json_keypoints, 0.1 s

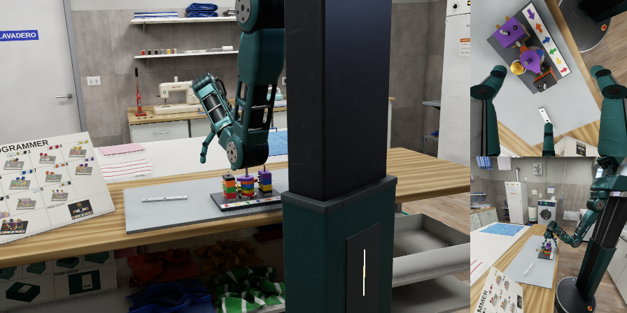R 396 -124 159, -1 1 -100, -6 100 1, 148, tips 0 -83 153, 72 42 153, -72 41 153. Base. Camera -602 658 473, 75 -61 -23, -64 -77 -5
{"arm": {"points": [396.4, -124.9, 278.7, 400.4, -207.8, 158.0, 391.0, -40.2, 159.4], "thumb": [0.0, -83.5, 152.9], "index": [72.0, 41.6, 152.7], "middle": [-71.9, 41.5, 152.6]}, "base": [0.0, 0.0, 0.000]}

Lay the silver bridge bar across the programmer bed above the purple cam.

{"arm": {"thumb": [0.0, -85.8, 152.3], "index": [72.4, 41.9, 152.4], "middle": [-73.1, 42.5, 152.0]}}
